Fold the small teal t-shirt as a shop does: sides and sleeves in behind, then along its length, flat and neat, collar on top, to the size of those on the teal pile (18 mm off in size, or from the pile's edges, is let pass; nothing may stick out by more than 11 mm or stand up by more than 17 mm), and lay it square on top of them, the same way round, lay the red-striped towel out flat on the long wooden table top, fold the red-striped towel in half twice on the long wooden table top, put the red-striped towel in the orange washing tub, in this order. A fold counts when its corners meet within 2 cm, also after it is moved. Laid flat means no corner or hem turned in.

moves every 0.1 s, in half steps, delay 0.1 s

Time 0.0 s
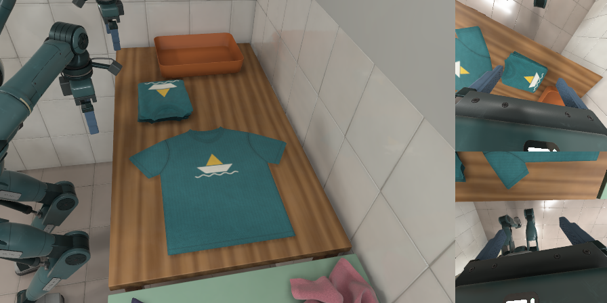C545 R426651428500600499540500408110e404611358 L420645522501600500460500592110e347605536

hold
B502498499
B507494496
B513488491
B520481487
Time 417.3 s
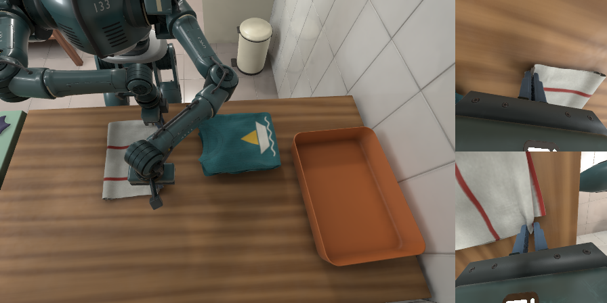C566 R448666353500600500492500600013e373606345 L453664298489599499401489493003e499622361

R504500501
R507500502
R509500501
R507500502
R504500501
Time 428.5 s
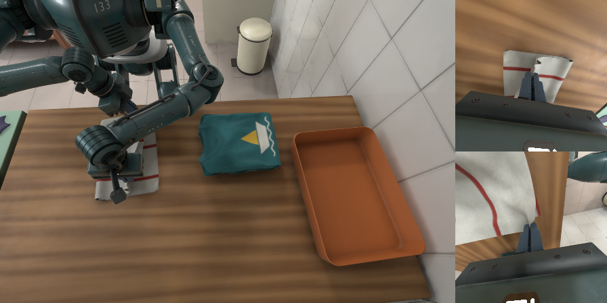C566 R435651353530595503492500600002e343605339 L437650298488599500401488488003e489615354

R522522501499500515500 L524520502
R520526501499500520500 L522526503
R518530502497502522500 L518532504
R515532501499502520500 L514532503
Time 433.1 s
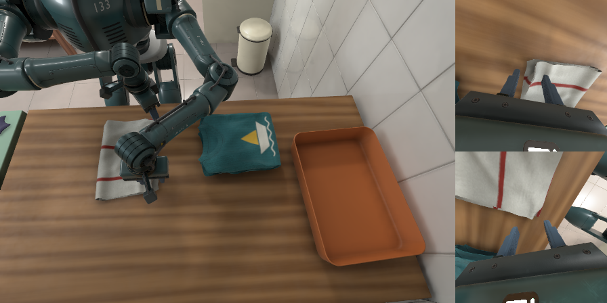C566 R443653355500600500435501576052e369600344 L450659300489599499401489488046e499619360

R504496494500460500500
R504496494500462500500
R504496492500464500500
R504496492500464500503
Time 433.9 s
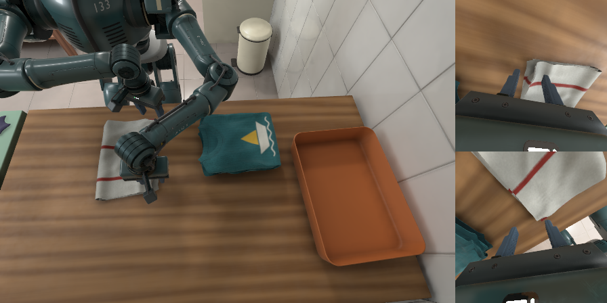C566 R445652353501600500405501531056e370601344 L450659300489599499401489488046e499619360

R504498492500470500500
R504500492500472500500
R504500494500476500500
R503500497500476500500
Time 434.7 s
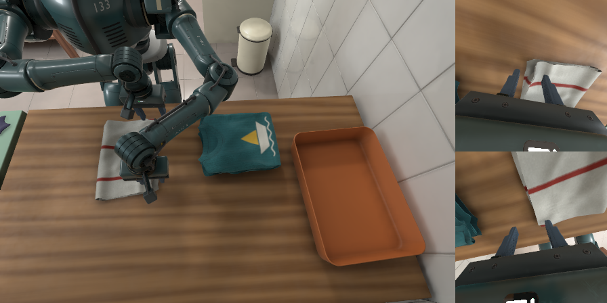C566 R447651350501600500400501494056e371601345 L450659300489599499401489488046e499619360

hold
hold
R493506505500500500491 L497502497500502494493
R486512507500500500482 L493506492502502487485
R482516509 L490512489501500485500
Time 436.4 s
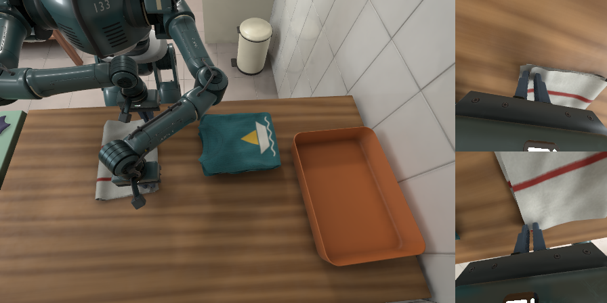C566 R440661353500600500400500492009e365606342 L446663298500600500401500488013e492619356

R498510501 L498492501
hold
hold
hold
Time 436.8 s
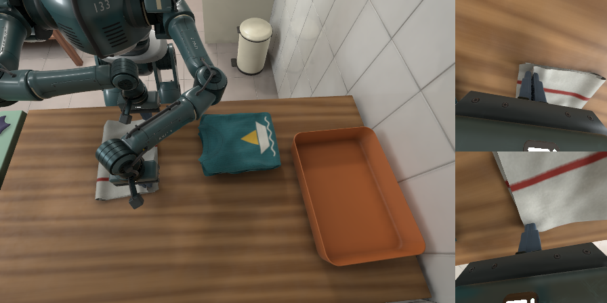C566 R439663354500600500400500492000e365607342 L446662298500600500401500488003e492619356

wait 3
R500502500
R500504500
R500504500
hold
R500502500
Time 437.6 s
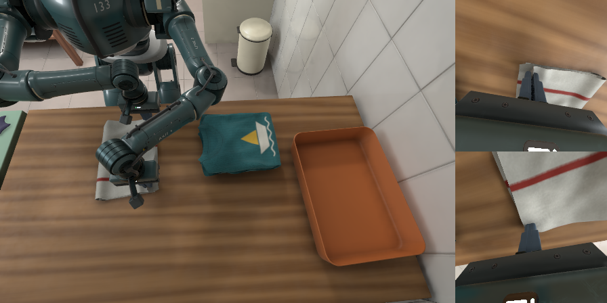C566 R439663354500600500400500492000e365607342 L446662298500600500401500488003e492619356

R500504500
R500504500
R500504500
R500502500
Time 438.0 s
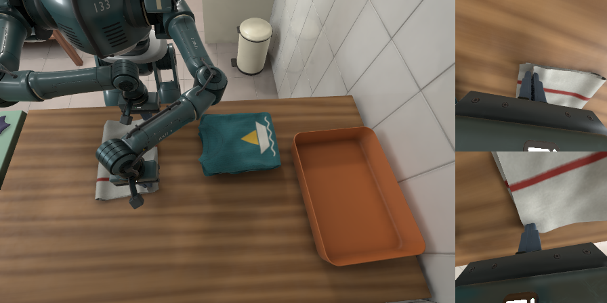C566 R439664354500600500400500492000e365607342 L446662298500600500401500488003e492619356

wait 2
L502500499
L504500501
L509498501
L509500501
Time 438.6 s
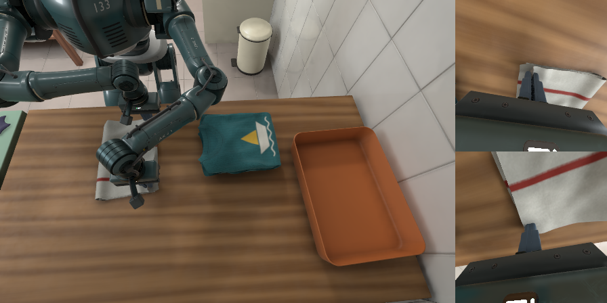C566 R439664354500600500400500492000e365607342 L446662298500600500401500488003e492619356

L509500501
L509502501
L509502501
L506504500
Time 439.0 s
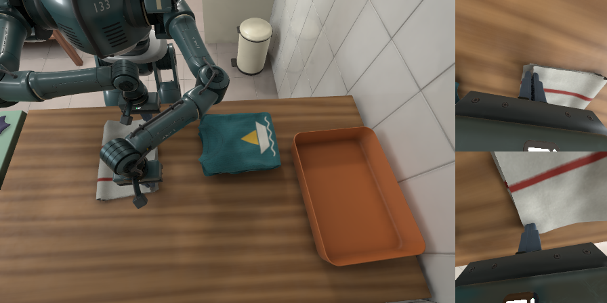C566 R439664354500600500400500492000e365607342 L448662298500600500401500488003e493619357

L504502501
hold
hold
hold
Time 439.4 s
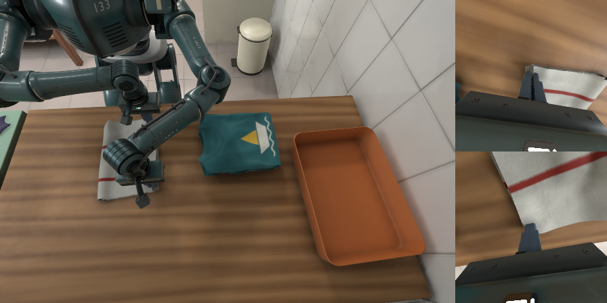C566 R439664354500600500400500492000e365607342 L449662298500600500401500488003e494619357

L500502500
R500502500
R500502500500502500500 L502504499
R500502500 L502504499
R500502500 L502504499
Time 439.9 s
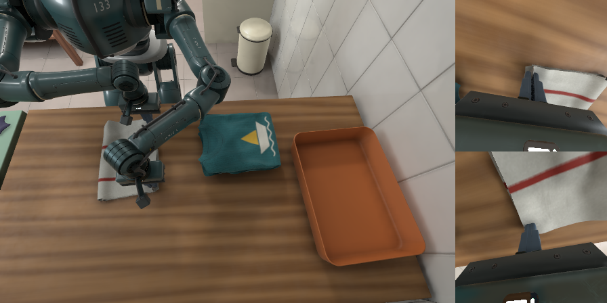C566 R439664354500600500400500493000e365607342 L450663298500600500401500488003e494619357

R500504500 L502504499
hold
R500502500 L500504500
R500502500
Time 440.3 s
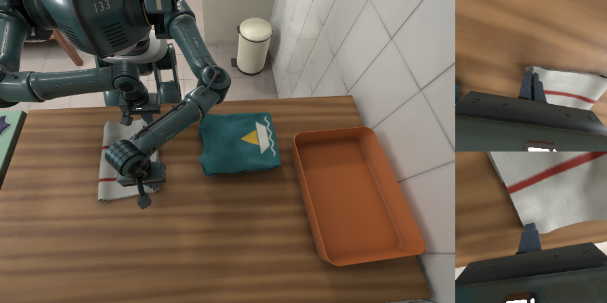C566 R439665354500600500400500493000e365608342 L450664298500600500401500488003e494620358

L500504500
R499502503
R498502505
R496502506 L500504500
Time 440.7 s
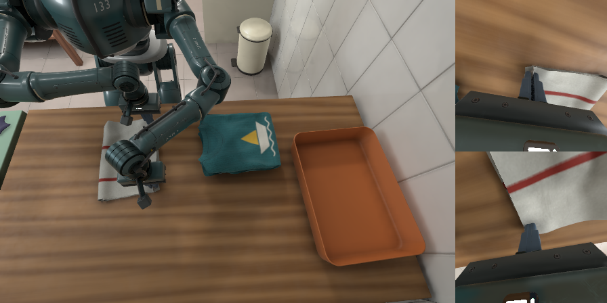C566 R439665354500600500400500493000e365608342 L450664298500600500401500488003e494620358

R496502506
R494502506 L500502500
R494502506
R496502508
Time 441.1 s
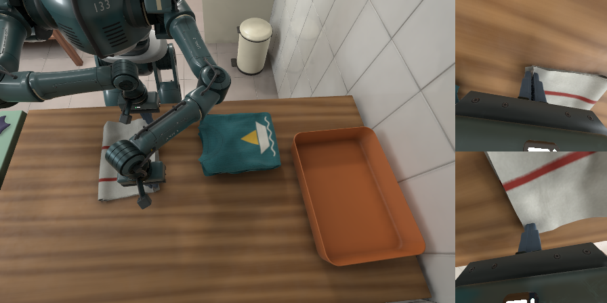C566 R438665355500600500400500493000e364608342 L450664298500600500401500488003e494620358

R496502508 L500504500
R496502506
R497504503
hold
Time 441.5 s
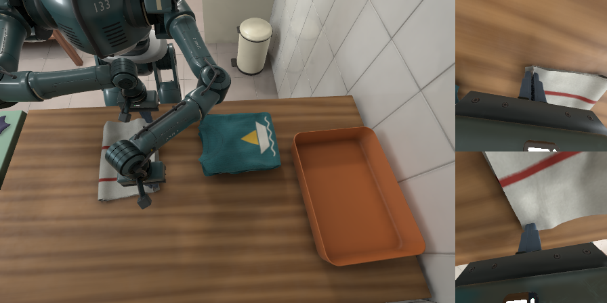C566 R437666357500600500400500493000e364608342 L450664298500600500401500488003e494620358

L500502500
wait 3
R500494500503498501500 L504500501498500501511
R500488500503498501513 L509496501498500501523
R502482499 L511492500
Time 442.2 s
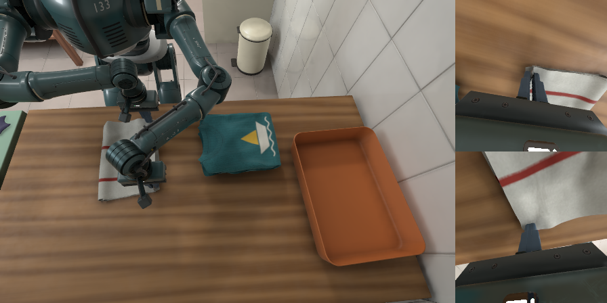C566 R437665357500600501400500492000e364608342 L450664298500600499401500488011e495620358

R502478499500500500526 L511490500500500500521
R504474492 L509488501
R505474485500500500522 L504484501500500500513
R509476478 L501478502
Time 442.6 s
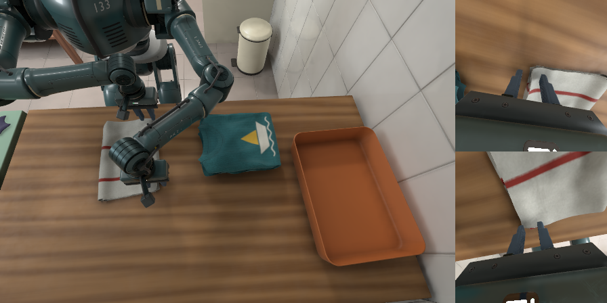C566 R438660356499600501400500492030e364606342 L452662298500600499401500488040e496619359

R512480474500500500519 L498474507500500500509
R512484474 L497474510
R509490478 L495478510
R503494486 L496486506
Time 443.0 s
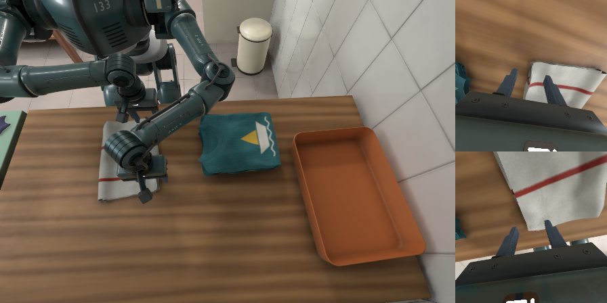C566 R440656351499600501400499492054e365604343 L452656300500600499401500488054e497617359

hold
L500500500
hold
R502500499
R509500501496500499500
R516502503489500498500
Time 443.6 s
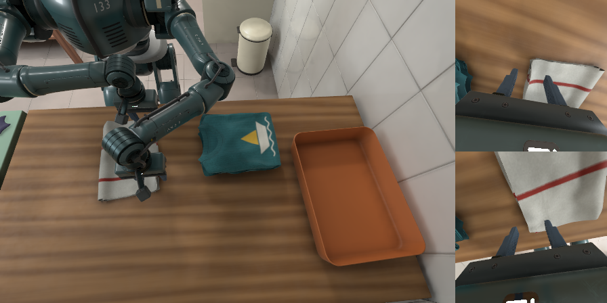C566 R440656349500600501400500492054e366603343 L452655300500600499401500488054e497616359

R522502507484500497500
R524502506480500499500
R526502508478500499500
R526502508478500497500
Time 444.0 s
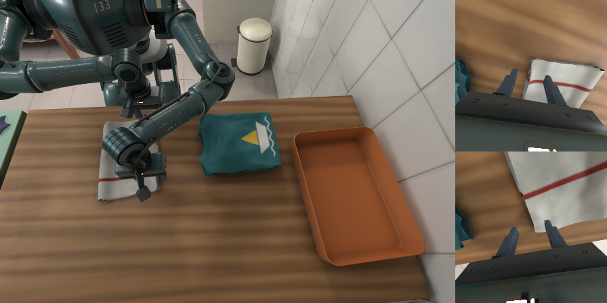C566 R444656350501600490400500492054e370601344 L452655300500600499401500488054e497617359

R526504508476500498500
R524508508476500498500
R524510508476500498500
R522514507478500497500
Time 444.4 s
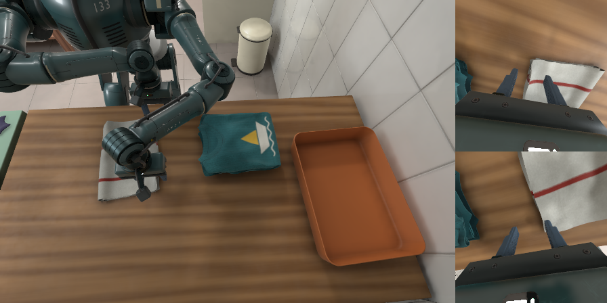C566 R450657352502596473400500492054e376598347 L452655300500600499401500488054e497617359

R518516508480500497500
R516516509480500499500e526506514
R513516508483500500500e522540507
R510514505487500498500e513572500
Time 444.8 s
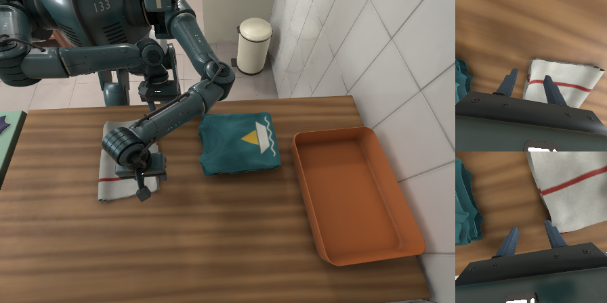C566 R454660354503591459400500492054e383598351 L452655300500600499401500488054e497616359

R505508502e503560497
hold
hold
hold
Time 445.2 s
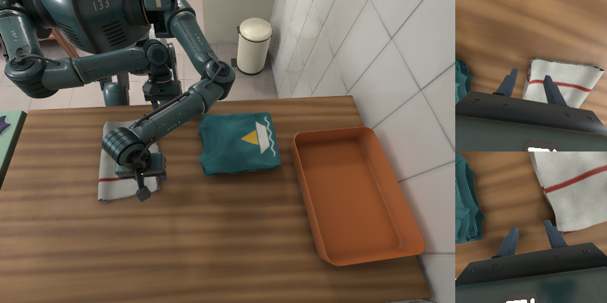C566 R456662355504588453400501492054e384608351 L451655300500600499401500488054e497616359

R492496496504500501500 L498500505501498502500
R485490493509498501500 L494500508
R480488490514498503500 L492502513501498504500
R477490489518496504497 L490504514499496504503
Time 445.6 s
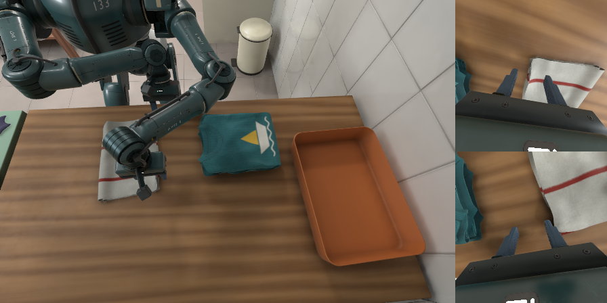C566 R454661354504590456400500492054e382608350 L451655301499600499401499487054e497616359

R474492488520496503500 L493504515499496504500
R473494489522496503500 L491506516499496504500
R474496488522496503500 L489508517500496506500
R474496488523496505500 L490510514500496506500
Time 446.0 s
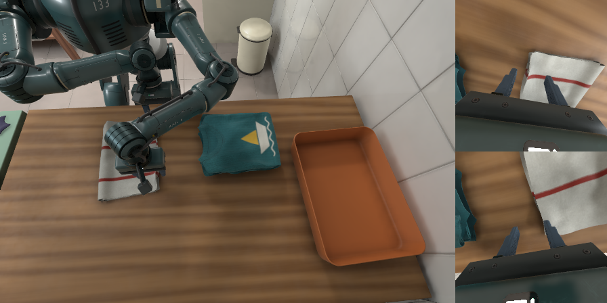C566 R449659351503595469401499489051e375609346 L449656304496600499401496485057e499618361

R477498489523496505500 L494510513499496504500
R480500490521496505500 L494510513
R482506492518496508500 L495512510501498502500
R483512493514498510497 L496514508
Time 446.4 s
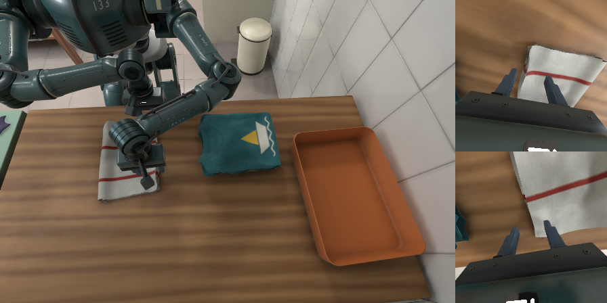C566 R444659349501599485401499486051e370611344 L448658307493600499402492482057e501620362

R487518494512498510500 L498516507
R490520495510498509500 L498514505
R492518496509498507500 L498512505
R492516496506498506500 L499510503
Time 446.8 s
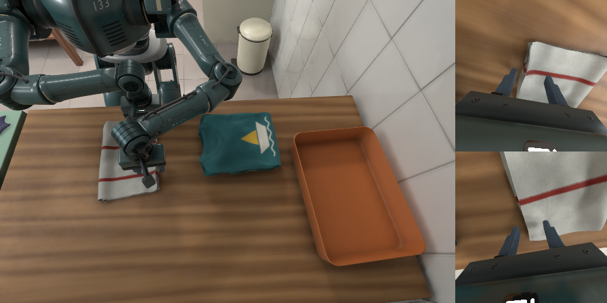C566 R441662348494600495402493483048e370613344 L447661309492600499402492481057e502622363

hold
R499504498501500502500 L500504500
R500500500
hold
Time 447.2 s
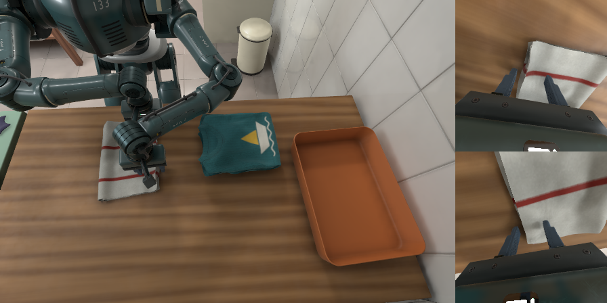C566 R440664347491600498402491482048e370614344 L447663309492600499402492481057e502622363

hold
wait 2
R502502499502500499500 L498502501498502501500
R502504499 L499504503
R502506499 L501504502
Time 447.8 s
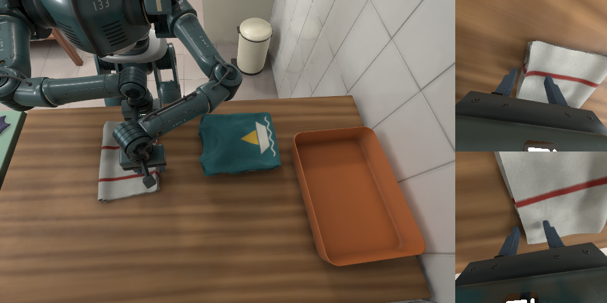C566 R440664347491600498402491482048e370614344 L447663309492600499402492482057e502623363

R500506500 L500506500
L499506498
R500504500 L500506500
R500506500 L500504500
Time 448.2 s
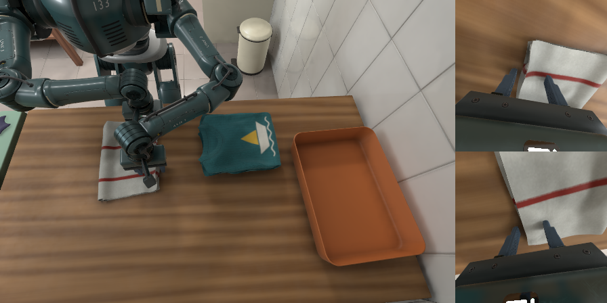C566 R440665347491600499402491482048e370614344 L447664309492600498402492482057e502623364

R500506500 L500506500
R499504498 L500506500
R499504498 L500506500500500500496
R500506500 L497506499
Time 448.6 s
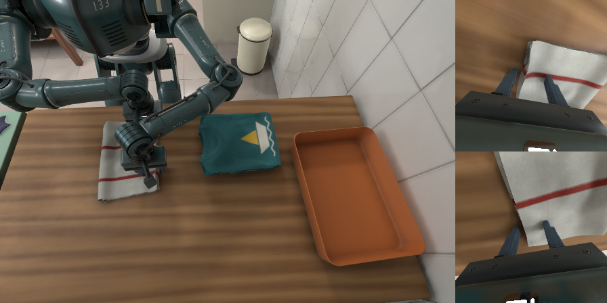C566 R440666347491600499402491482048e370615344 L447665309492600498402492482057e502624364

R498506501500500500497 L493506498501500502496
R497506499 L489504498499500504496
R493506498501500502496 L487504498
R493506498499500504500 L489504500499502504496
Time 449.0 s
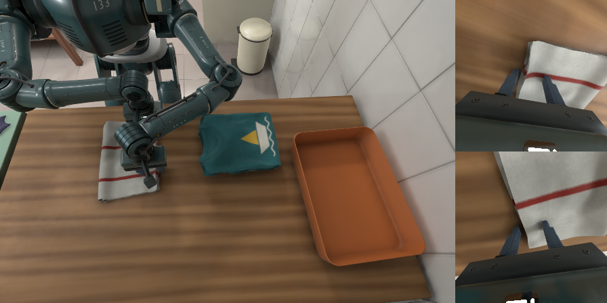C566 R440667347492600498402491482045e370615344 L446665309492600498402492482050e502624364

R490504497500500506496 L489506498
R489504498 L489504498500500506496
R489506498499500504496 L487504498
R490506497498500507500 L489504500500502506496
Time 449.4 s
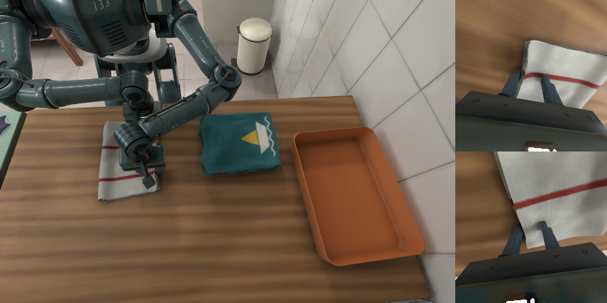C566 R440667347490600499402490482039e370615344 L445665309490600498402490482043e502624363

R490504497498500507496 L489506500498502507500
R488504496498500507500 L489506498498500507496
R488506496500500506496 L487506498500500506500
R489506498500500506500 L487504498500500506496
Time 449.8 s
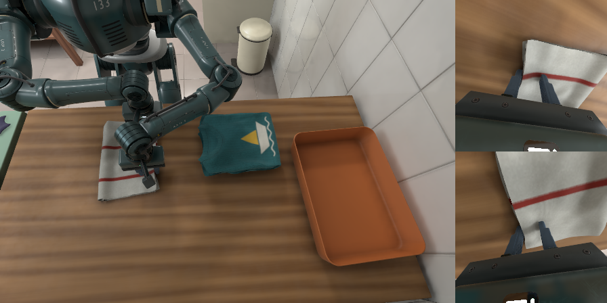C566 R439666347488599498402488482032e370614344 L444665309488599497402488482037e502624364

R489504498500500506496 L489504498500502506500
R488504496 L491504499499502504496
R488504496499500504496 L491506499
L491504499501500502496
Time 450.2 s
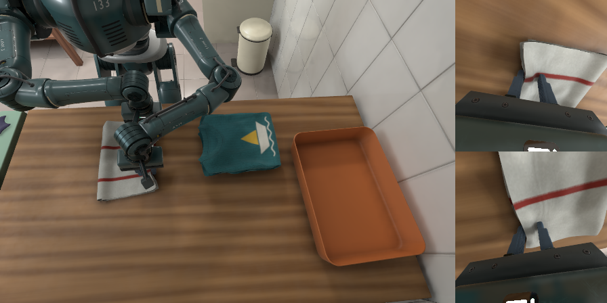C566 R437666347486599498403486482025e370614344 L443665308486599497403485483030e502625363

R490504497499500503496 L489504500
R490504497 L491504499501500502496
R493504498501502502496
L496504499501500502496
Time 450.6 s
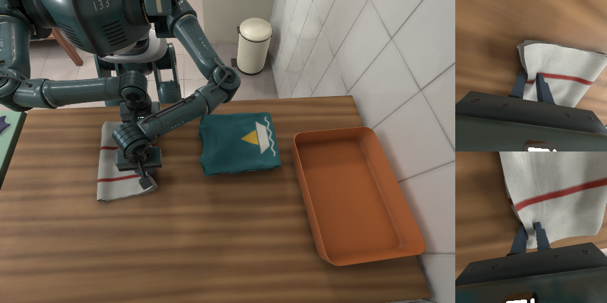C566 R436667347485599497403485482019e369614344 L441665308485599497403485482023e501625363

R497504499500500500496 L496506499
L497506499501500502496
R498504501500500500497
L500504500500500500496
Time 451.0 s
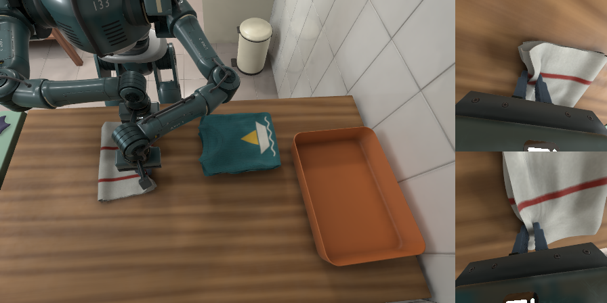C566 R436667346485599497403485482013e369614344 L441665308485599497403484482016e501625363

R500506500501500502497
hold
R500504500500500500497
L500504500500500500496
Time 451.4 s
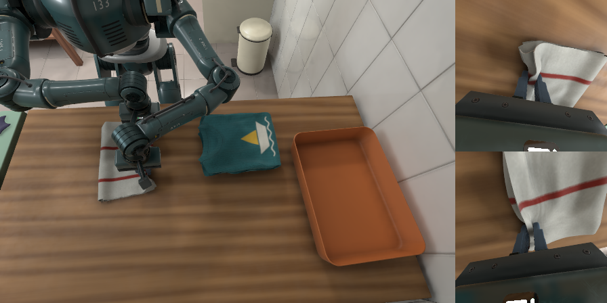C566 R436667346484599497403484482012e369614344 L441665308485599497403484482015e501625363

hold
hold
R500500500 L500500500
R497496499e499484498 L500496500
R497490499e495476498 L499488498
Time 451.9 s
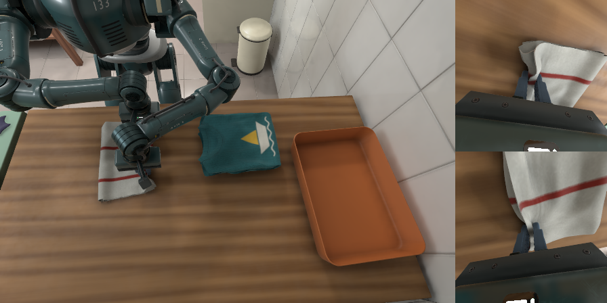C566 R436666346485599497403484482011e369614344 L441665308485599497403484482014e501625363

R496482499500500500497e495476498 L497480499
R494476502e492478496 L493476498500500500497
R491472499501500497500 L491474499
R489468498 L489468498501500497497
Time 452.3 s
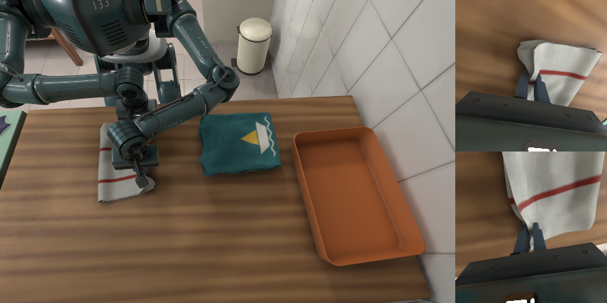C566 R434663346485599497403484482010e368609343 L440661308485599497403484482012e500624362

R484466497501500497500e479468495 L484464497501500496500
R480468499499500498500e477458495 L480466497
R480468497499500498500e473468495 L480468497499500498500
R482470498501500497500e475478496 L482470496499500498500
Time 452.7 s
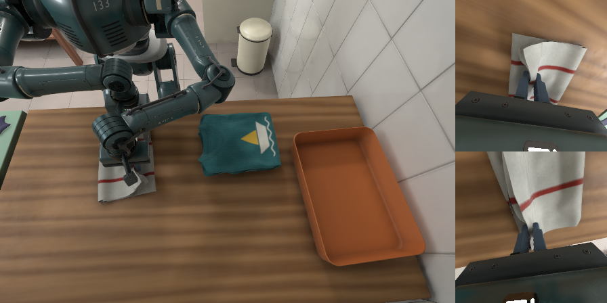C566 R431655346487599497402487482010e364603342 L436654308487599497403486482012e497620359

R484476497e480488497 L484478497
R490486497 L490486497
R496494499
L500500500
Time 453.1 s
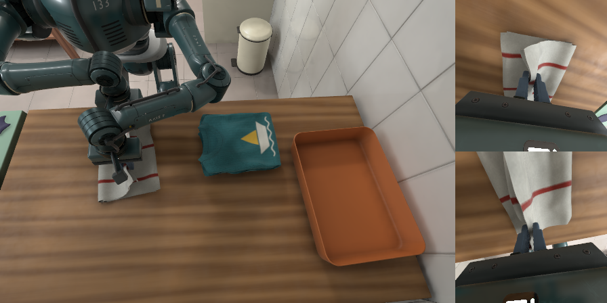C566 R428651345488599498402488482010e360600341 L433650307487599497402487482012e494617357

hold
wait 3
R508512504498498501500 L509512501500498500500
R515522505499496503500 L517522505
R517526505499496503500 L521526505501496502500
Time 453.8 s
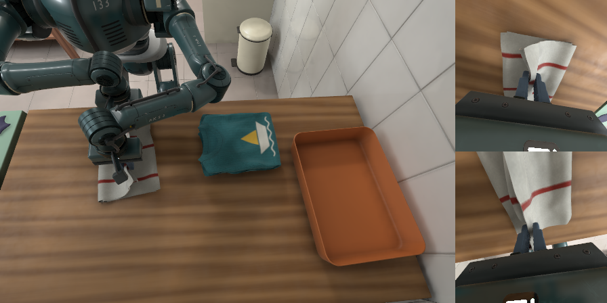C566 R428652346488599498402488482010e360600342 L434650307487599497402487482012e494618358

R514524503499496503500 L518524504501496502500
R512524504499496503500 L513524502499496503500
R510522503499496503500 L511522502499496503500
R507520502 L511522502
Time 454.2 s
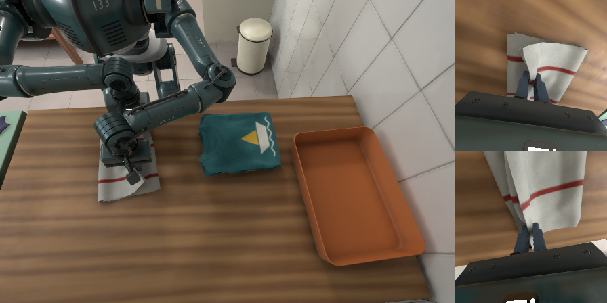C566 R432657346486599496403485479010e365602342 L438656308486599496403486479012e498621360

R506520500 L509520501
R506518500 L506518500
R504518501 L506518500
R503516501 L504516501
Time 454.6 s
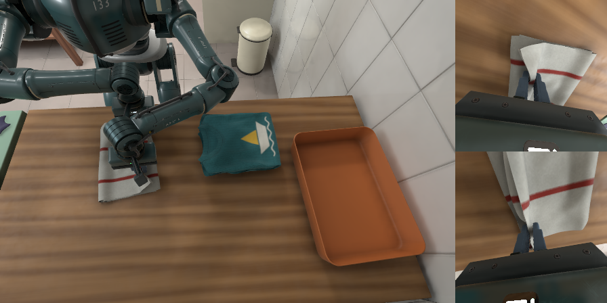C566 R433661347485599496404485478010e366604343 L440660308486599496404485478012e500623362

R503512501 L503512501
R502508499 L500506500
hold
R500500500
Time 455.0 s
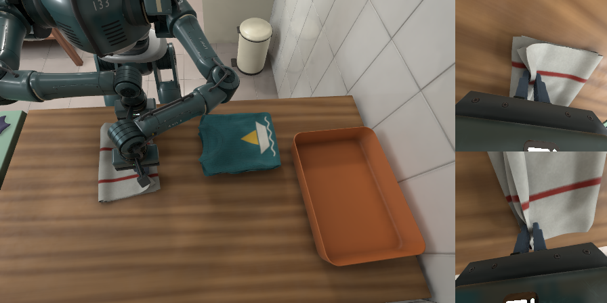C566 R434664347485599496404485478010e367606343 L440663308486599496404485478012e500624362

hold
L500500500
hold
R503500501500500500514 L503500501500500500512
R510500503502500499500 L509500501
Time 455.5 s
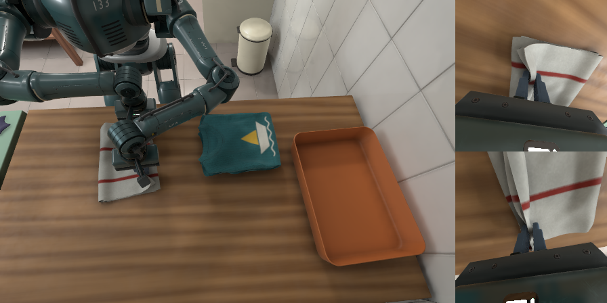C566 R434664347485599496404485478011e367606343 L440663308486599496404485478012e500624362

R514498503502500495522 L514498503501500496525
R516498503502500493500 L516498503502500493500
R514496503501500491518 L516496503501500491519
R514496503501500491500 L516496503500500489500
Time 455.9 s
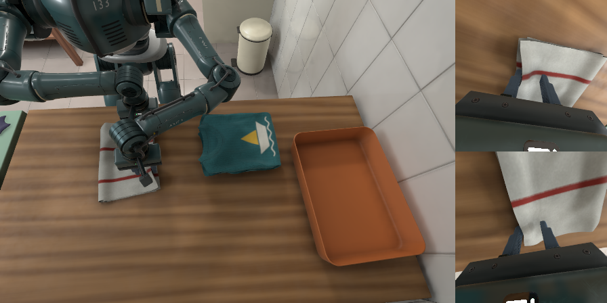C566 R437664348489599497403488478042e368606343 L443662309489599497403488478043e501624363

R514494503500500489514 L514494503500500489513
R511492502500500489500 L511492502501500491500
R510486503499500492505 L510486503501500491505
R507480502500500494500 L507480502
